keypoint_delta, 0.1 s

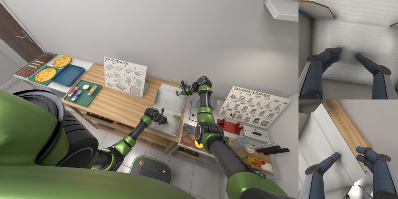R 257 735 580, -24 75 62, 72 -29 63, 40, tips 0 -29 145, 12 27 147, -12 28 147. L 93 877 356, 4 96 28, 95 5 -32, 35, tips 0 26 144, 12 -24 145, -12 -29 145. Base. Camera 1737, 0 84 55, 100 0 0

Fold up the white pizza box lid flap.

R478512480527501520533481515t500500500i500499500m500500500 L498511499484499505513500495t500496500i500500500m500504501 B500500500
